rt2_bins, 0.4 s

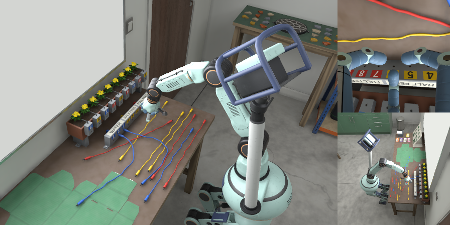R 535 -58 80, 22 -18 -96, 64 77 1, 27, tips 0 -21 133, 19 11 133, -19 10 133. Base. Camera -55 1090 1228, 29 -70 -65, -89 -44 8

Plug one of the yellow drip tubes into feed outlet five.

0 127 62 125 138 140 34 207 128 128 128 128 128 128 128 128 128 128 128 128
